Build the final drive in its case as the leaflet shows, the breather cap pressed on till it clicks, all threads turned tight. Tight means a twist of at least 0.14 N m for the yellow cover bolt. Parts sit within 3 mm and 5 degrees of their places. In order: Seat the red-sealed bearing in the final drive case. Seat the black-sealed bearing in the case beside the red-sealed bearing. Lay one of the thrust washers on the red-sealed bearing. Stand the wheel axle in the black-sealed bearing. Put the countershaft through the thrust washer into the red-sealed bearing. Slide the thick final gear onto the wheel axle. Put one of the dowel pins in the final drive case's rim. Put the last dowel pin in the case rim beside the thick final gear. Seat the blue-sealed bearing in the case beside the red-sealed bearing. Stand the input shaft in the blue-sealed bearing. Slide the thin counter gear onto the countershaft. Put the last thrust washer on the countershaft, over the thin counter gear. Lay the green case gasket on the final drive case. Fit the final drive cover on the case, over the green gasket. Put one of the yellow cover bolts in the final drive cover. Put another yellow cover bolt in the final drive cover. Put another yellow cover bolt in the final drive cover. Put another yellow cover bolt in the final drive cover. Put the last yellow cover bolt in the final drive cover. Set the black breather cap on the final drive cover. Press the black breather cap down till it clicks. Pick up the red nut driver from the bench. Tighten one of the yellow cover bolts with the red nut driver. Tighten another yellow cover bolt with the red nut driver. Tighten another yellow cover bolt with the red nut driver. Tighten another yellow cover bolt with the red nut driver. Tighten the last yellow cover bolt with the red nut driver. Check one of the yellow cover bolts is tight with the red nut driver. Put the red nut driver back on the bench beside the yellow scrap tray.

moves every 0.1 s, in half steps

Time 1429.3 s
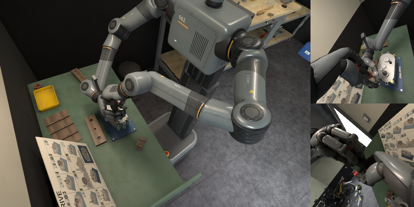C555 R484683363599498487487501401005t517536623i524557624m506557625r486557621e469653468 L477670364501600500597499474032t517477623i525433624m506425625r487458558e574603308

L498498500500416502500t500512500i502476499m500488498r500501506
L496498502500422502500i501486499m500493499r500501506
L498498504498440502500i500498500m500501500r500501505
L498498502498460502500i500504501m500504501e477510508
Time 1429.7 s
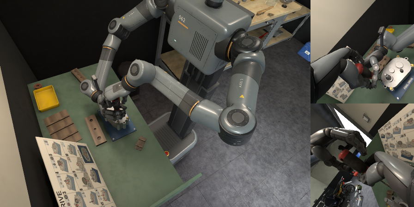C555 R483683363599498486486501401004t517536623i524557624m506557625r486557621e469653468 L477670364501600500597499524054t517487623i527416624m506417624r487459565e570611310

L500498500500478502500i500505501r500500502
Lr500500501
hold
hold
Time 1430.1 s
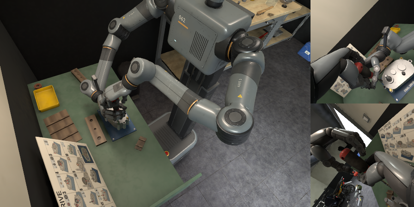C555 R484683363599498486486501401004t517536623i524557624m506557625r486557621e469653468 L477670364500600500595500531051t517487623i527420624m506420625r487459566e568611310

hold
hold
hold
L500498502
hold
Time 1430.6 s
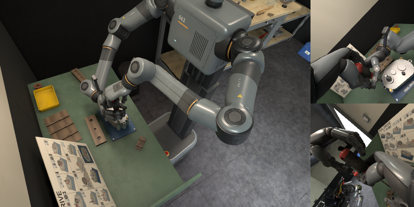C555 R483683363599498486486501401004t517536623i524557624m506557625r486557621e469653468 L477670364500600500595500530051t517487623i527420624m506420625r487459566e568611310

hold
hold
L500500500500526498500t500496500i500504500m500504500
L500500500500552498500i500502500m500502499
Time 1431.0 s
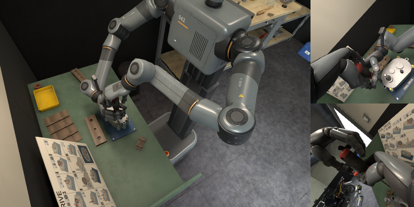C555 R483683363599498486486501401004t517536623i524557624m506557625r486557621e469653468 L476670364501600500598499518047t517485623i526422624m506421625r487459566e569611310

L500498498500562500500t500498500m500502500
L500498498500558502500t500498500i500501500m500501500e521470492
L500498500500536502500t501493500i500504500m500504500r500500498
Lt500499500i500501500m500501500r500501500
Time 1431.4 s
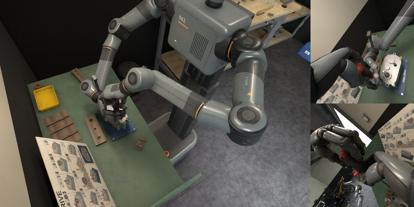C555 R484683363599498486486501401004t517536623i524557624m506557625r486557621e469653468 L477670364500600500599500484040t517481623i526424625m506424624r487459566e573606308

L500500502502502500500t500494500i500504500m500504500r500500499
Lt500502500i500499500m500499500r500500501
hold
Lr500500501
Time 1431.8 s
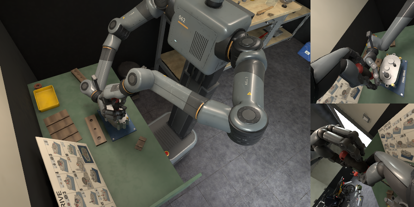C555 R484683363599498486486501401004t517536623i524557624m506557625r486557621e469653468 L476670364500600500599500484041t517481623i526424625m506424624r487460566e574606308

hold
L500500500
hold
hold
